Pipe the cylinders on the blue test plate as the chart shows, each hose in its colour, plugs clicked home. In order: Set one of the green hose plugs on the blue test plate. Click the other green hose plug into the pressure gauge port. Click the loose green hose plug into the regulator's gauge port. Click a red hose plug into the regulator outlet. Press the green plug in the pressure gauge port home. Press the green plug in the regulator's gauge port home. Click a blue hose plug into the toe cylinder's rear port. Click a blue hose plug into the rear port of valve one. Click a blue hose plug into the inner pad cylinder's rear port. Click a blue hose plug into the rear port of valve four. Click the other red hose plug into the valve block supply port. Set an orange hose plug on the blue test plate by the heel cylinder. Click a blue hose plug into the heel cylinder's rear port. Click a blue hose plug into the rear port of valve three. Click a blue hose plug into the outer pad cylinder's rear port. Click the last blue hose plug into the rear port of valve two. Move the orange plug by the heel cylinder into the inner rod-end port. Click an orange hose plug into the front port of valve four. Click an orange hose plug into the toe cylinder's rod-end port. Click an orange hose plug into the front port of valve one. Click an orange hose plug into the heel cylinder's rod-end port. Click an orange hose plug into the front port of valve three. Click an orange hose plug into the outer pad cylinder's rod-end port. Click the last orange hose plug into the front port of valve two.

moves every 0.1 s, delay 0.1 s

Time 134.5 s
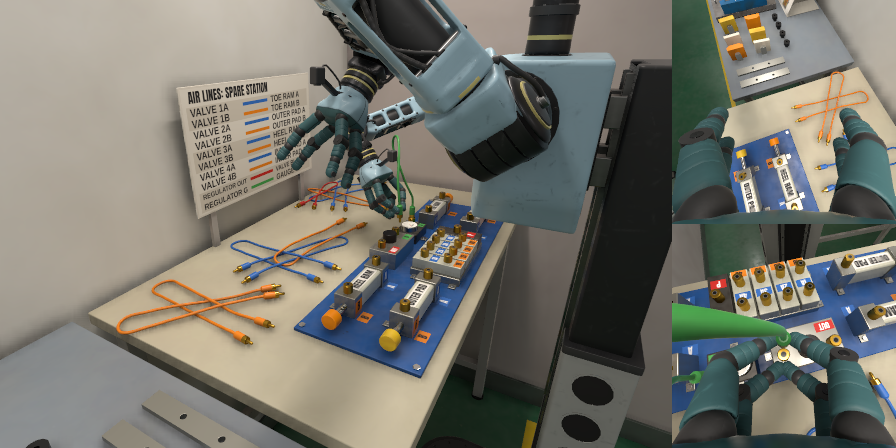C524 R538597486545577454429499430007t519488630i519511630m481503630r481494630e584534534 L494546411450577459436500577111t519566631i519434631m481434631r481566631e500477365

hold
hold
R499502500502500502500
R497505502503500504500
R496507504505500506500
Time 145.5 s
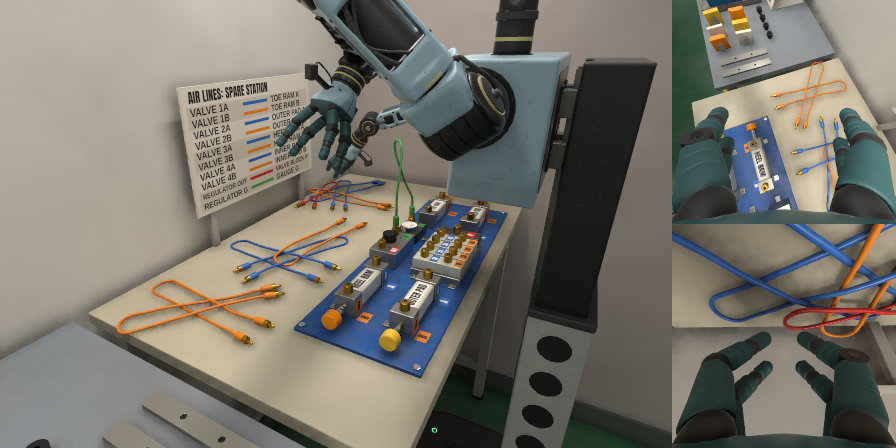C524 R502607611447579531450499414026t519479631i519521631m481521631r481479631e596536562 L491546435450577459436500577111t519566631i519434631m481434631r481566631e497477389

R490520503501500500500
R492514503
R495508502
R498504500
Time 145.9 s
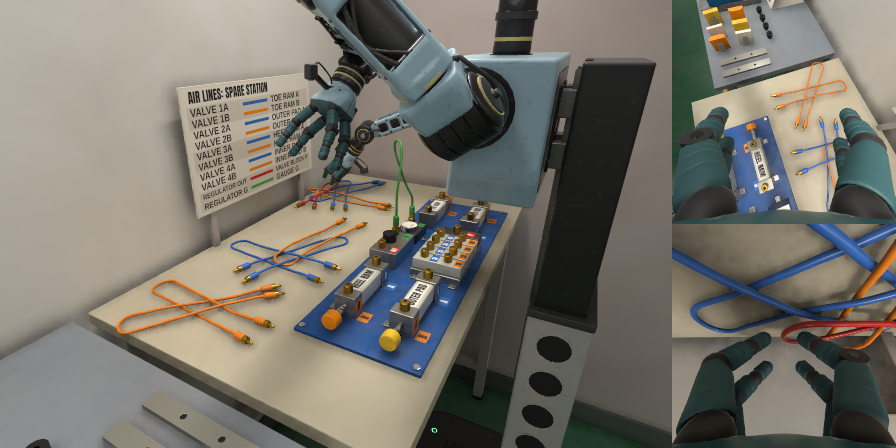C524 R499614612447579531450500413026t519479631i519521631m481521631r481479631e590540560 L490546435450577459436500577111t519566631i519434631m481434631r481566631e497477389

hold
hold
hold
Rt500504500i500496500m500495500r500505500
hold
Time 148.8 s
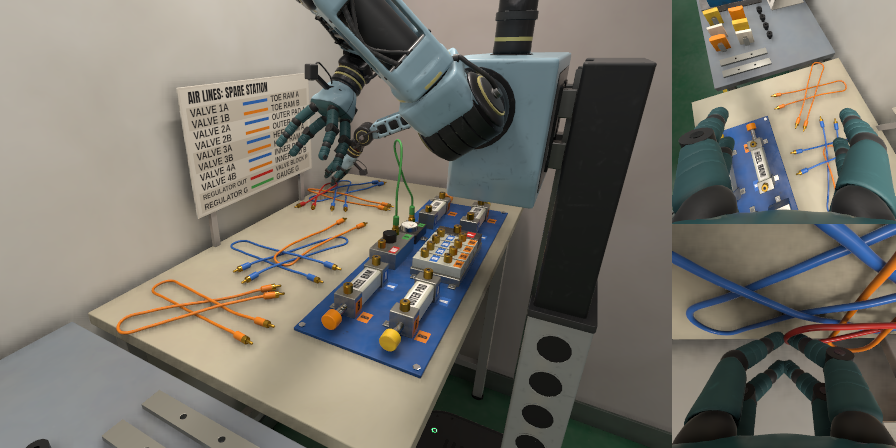C524 R498615612447579531450500414001t518493632i519511632m481504632r481495632e589541559 L490546435450577459436500577111t519566631i519434631m481434631r481566631e497477389

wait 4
R501498499
R502498500
R504496503
R509493509
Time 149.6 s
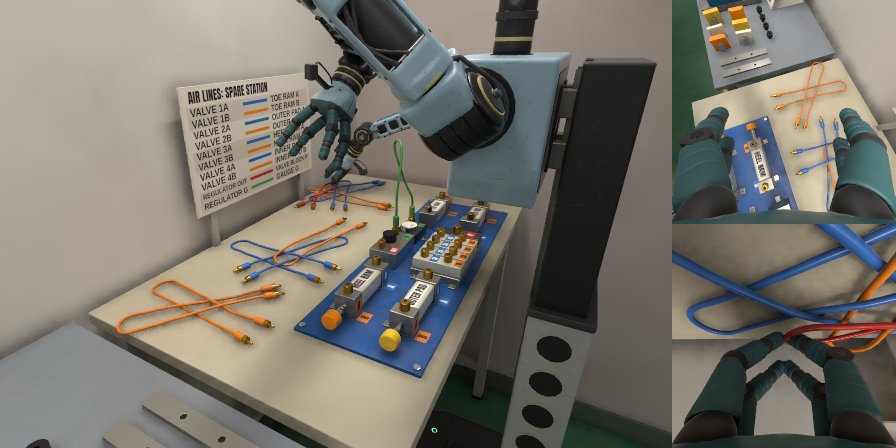C524 R498614613447579531450500414001t518493632i519511632m481504632r481495632e589541559 L490546435450577459436500577111t519566631i519434631m481434631r481566631e497477389

R515489517
R524482527
R531475535
R535466536
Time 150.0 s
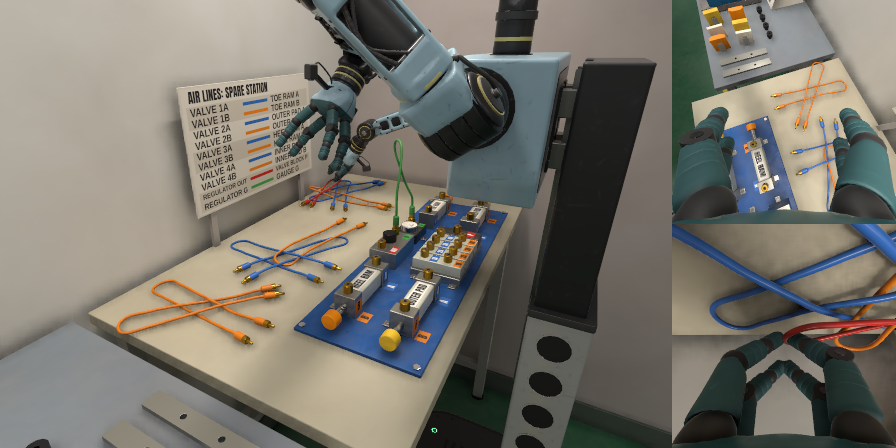C524 R502612618447579531450500414001t518493632i519511632m481504632r481495632e591541560 L490546435450577459436500577111t519566631i519434631m481434631r481566631e497477389

R535458531
R529449519e524477507
R523443505
R513440490
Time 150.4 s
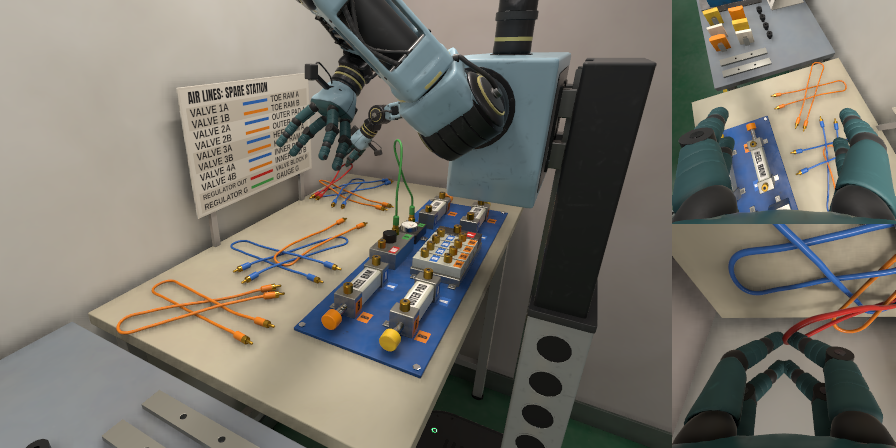C524 R513599629447579531450500414001t518493632i519511632m481504632r481495632e598536562 L491546435450577459436500577111t519566631i519434631m481434631r481566631e497477389

R506440478
R499443469
R494446463
R488452457
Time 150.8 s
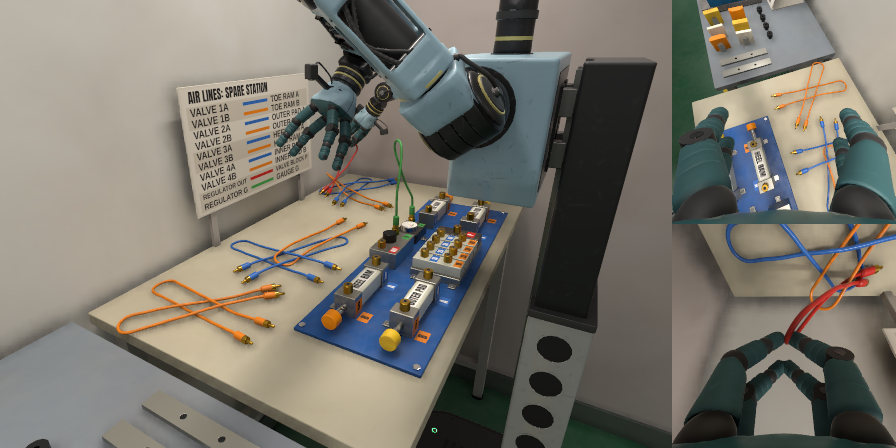C524 R516580624446578531450500414001t518493632i519511632m481504632r481495632e609528563 L491546435450577459436500577111t519566631i519434631m481434631r481566631e497477389

R484458453
R482467452
R482475455
R485484463
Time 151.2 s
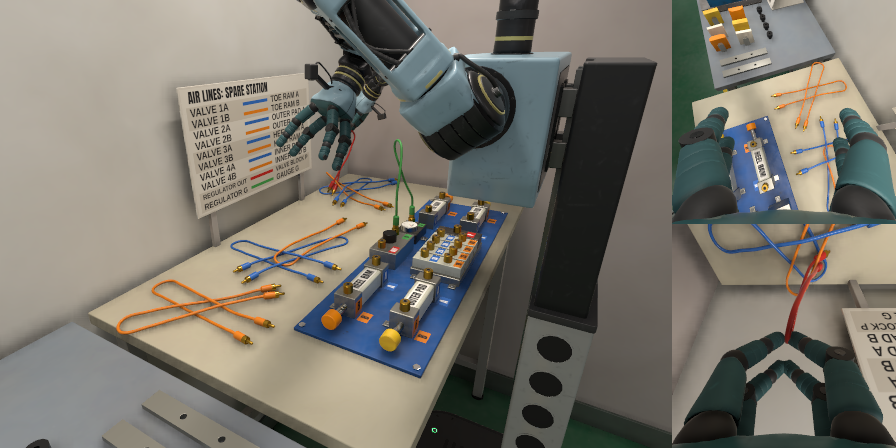C524 R512566610447578531449500414001t518494632i519511632m481504632r481495632e612524563 L490546435450577459436500577111t519566631i519434631m481434631r481566631e496477389

R489490473
R494494484
hold
hold
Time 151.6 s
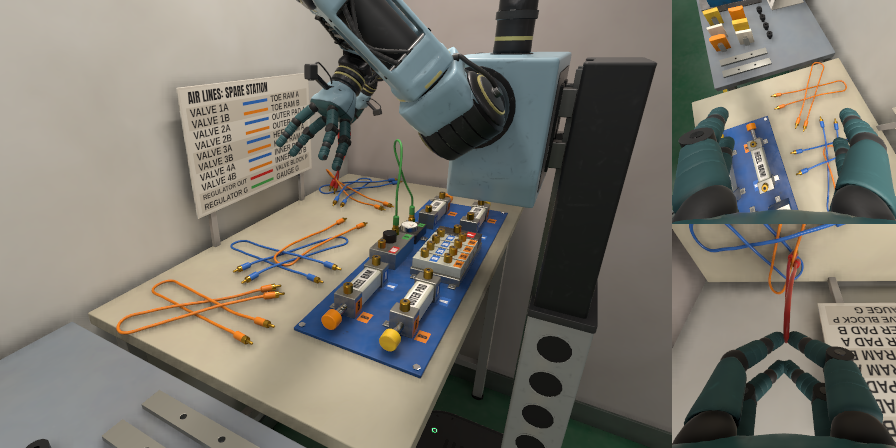C524 R508562601447579531449500414001t518494632i519511632m481504632r481495632e611523563 L490546435450577459436500577111t519566631i519434631m481434631r481566631e497477389

hold
hold
hold
hold
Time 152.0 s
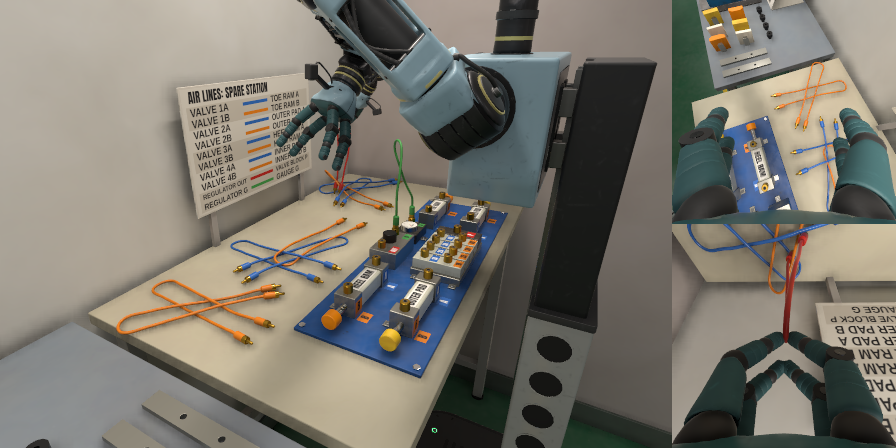C524 R508562600447579531450500414001t518494632i519511632m481504632r481495632e611523563 L491546435450577459436500577111t519566631i519434631m481434631r481566631e497477389

hold
hold
hold
hold
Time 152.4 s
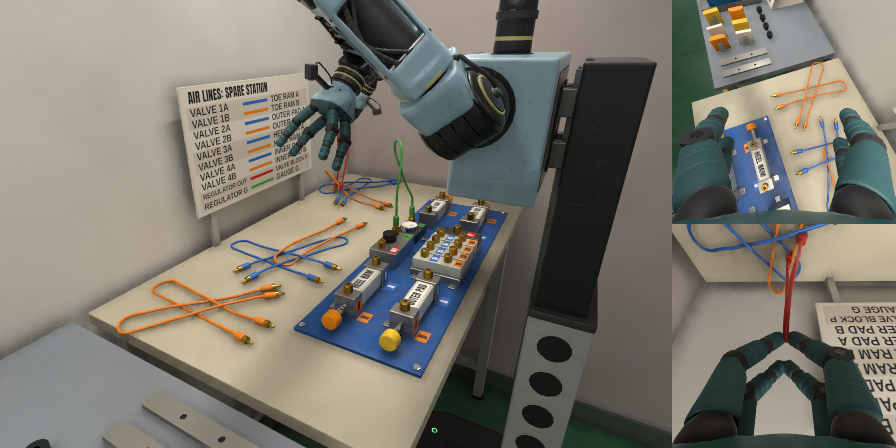C524 R508562600447579531450500414001t518494632i519511632m481504632r481495632e611523563 L491546435450577459436500577111t519566631i519434631m481434631r481566631e497477389

hold
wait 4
R501495499
R503489501
R505477502
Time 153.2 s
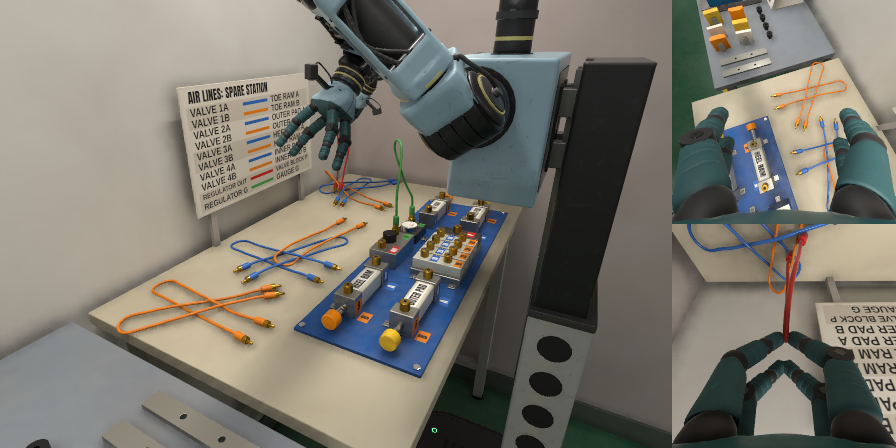C524 R508561600447579531450500414001t518494632i519511632m481504632r481495632e611523563 L490546435450577459436500577111t519566631i519434631m481434631r481566631e497477389

R506467504
R507456503
R506451502e494487500
R505450499e495484499
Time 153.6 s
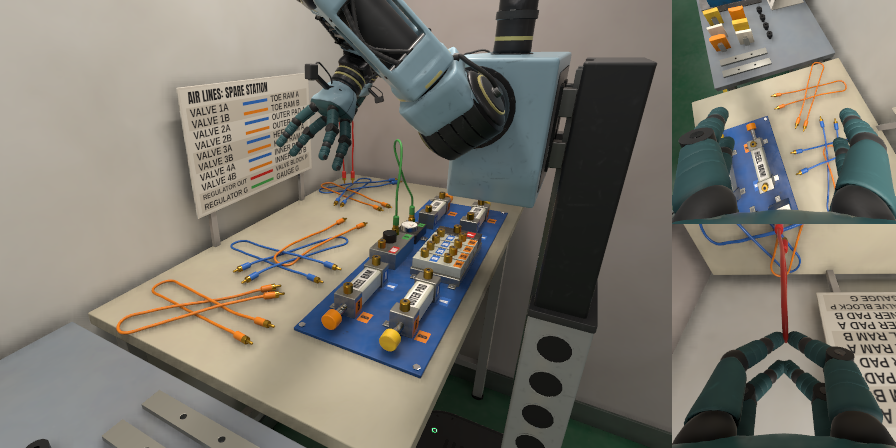C524 R509550602446579531450500414001t518494632i519511632m481504632r481495632e611521563 L491546435450577459436500577111t519566631i519434631m481434631r481566631e497477389

R503454497e493484499
R502464496e491489500
R501474496
R501486497
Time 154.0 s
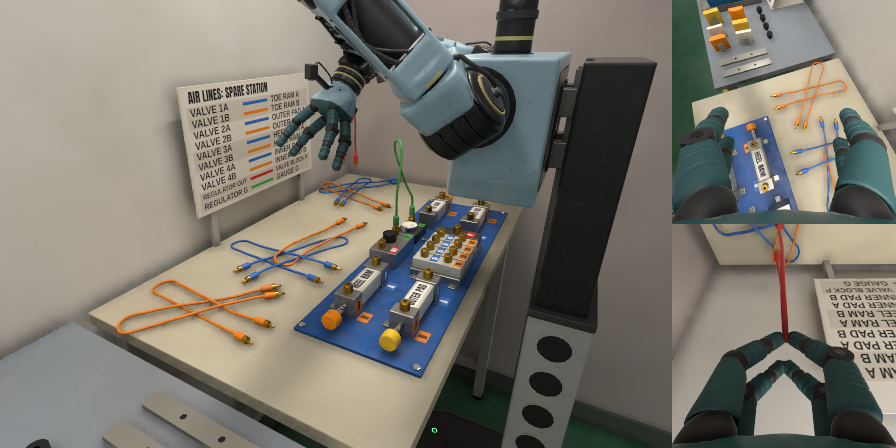C524 R510536602447579531450500414001t518494632i519511632m481504632r481495632e610517563 L490546435450577459436500577111t519566631i519434631m481434631r481566631e497477389

hold
hold
hold
R500498498
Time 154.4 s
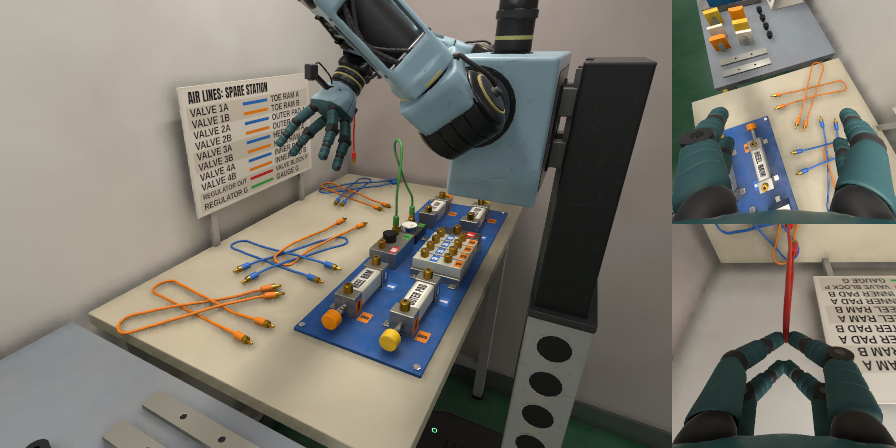C524 R511534601447579531450500414001t518494632i519511632m481504632r481495632e609516563 L491546435450577459436500577111t519566631i519434631m481434631r481566631e496477389

hold
hold
hold
hold
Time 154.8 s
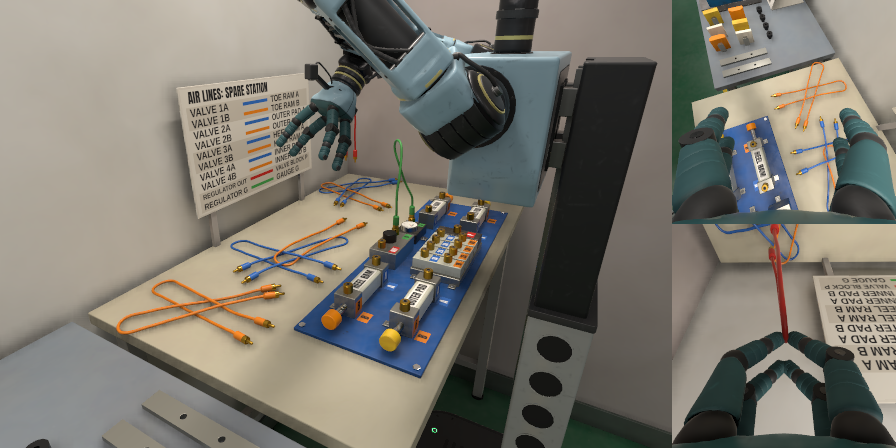C524 R510534601447579531450500414001t518494632i519511632m481504632r481495632e609516563 L490546435450577459436500577111t519566631i519434631m481434631r481566631e496477389

hold
hold
hold
hold
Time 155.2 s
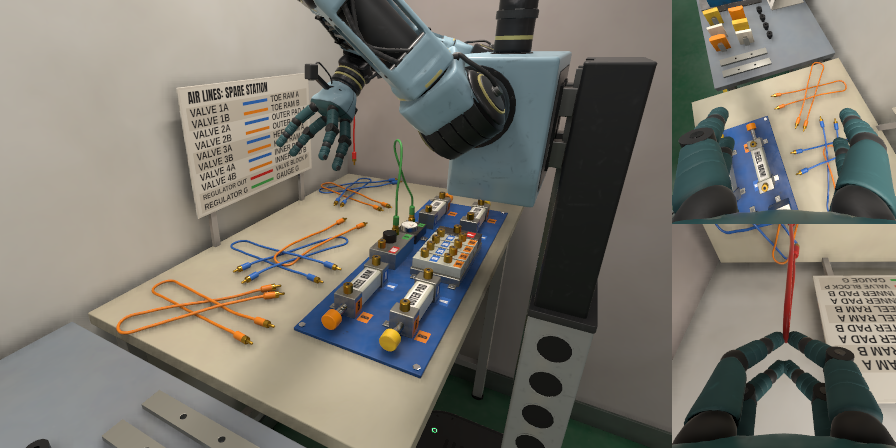C524 R510534601447579531450500414001t518494632i519511632m481504632r481495632e609516563 L491546435450577459436500577111t519566631i519434631m481434631r481566631e496477389

hold
hold
hold
hold
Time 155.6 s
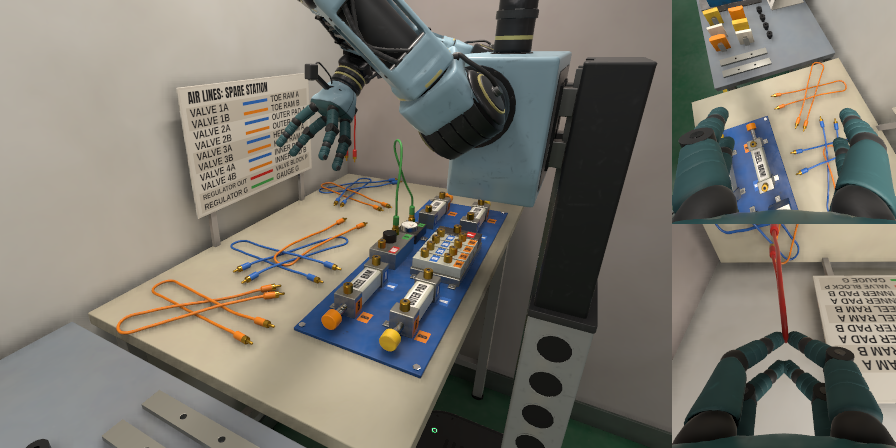C524 R510534601447579531450500414001t518494632i519511632m481504632r481495632e609516563 L491546435450577459436500577111t519566631i519434631m481434631r481566631e496477389

R501499498
hold
hold
hold
